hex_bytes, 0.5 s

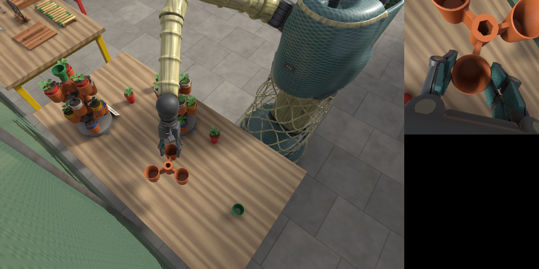R -137 925 461, -3 94 -34, -100 0 9, 58. Base. Camera 1129, 0 86 50, 100 0 0

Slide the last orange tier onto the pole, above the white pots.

5C798D2F789080868591E800800800
